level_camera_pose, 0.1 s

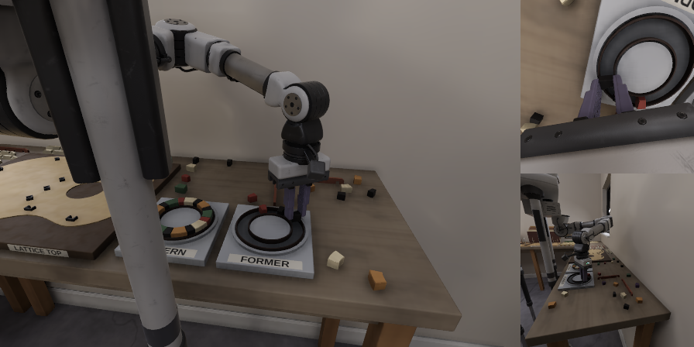R 80 313 471, 1 100 0, -92 0 -39, 20. Base. Camera 1220, 1 44 90, 100 -2 0
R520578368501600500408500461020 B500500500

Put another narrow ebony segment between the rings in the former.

R520579368501600500408500461000
